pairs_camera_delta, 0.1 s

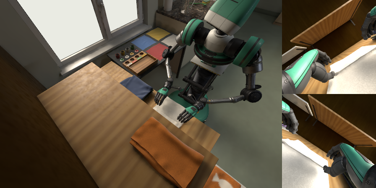R 156 79 1037, -35 92 14, -41 -2 -91, 32, tips 15 23 124, 21 70 126, 4 70 125, -12 71 122, -27 73 109. L 292 184 952, -61 73 29, 54 12 83, 31, tips 15 -24 124, 21 -70 125, 4 -70 125, -13 -70 122, -27 -73 109. Base. Camera 949, -6 -58 -81

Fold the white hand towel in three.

R: position x=+13 y=-16 z=+3 rotation rx=-0.8 ry=-0.6 rz=+0.5 grip=+1 thumb thumb_x=+0 thumb_y=+0 thumb_z=+0 index index_x=+0 index_y=+0 index_z=+0 middle middle_x=+0 middle_y=+0 middle_z=+0 ring ring_x=+0 ring_y=-1 ring_z=+0 little little_x=+0 little_y=+0 little_z=+0 | L: position x=+14 y=-15 z=+4 rotation rx=-0.6 ry=-0.2 rz=+0.2 grip=-1 thumb thumb_x=+0 thumb_y=+1 thumb_z=+0 index index_x=+0 index_y=+0 index_z=+0 middle middle_x=+0 middle_y=+0 middle_z=+0 ring ring_x=+0 ring_y=+1 ring_z=+0 little little_x=+0 little_y=+0 little_z=+0 | base forward=+0 left=+0 turn_left=+0.0
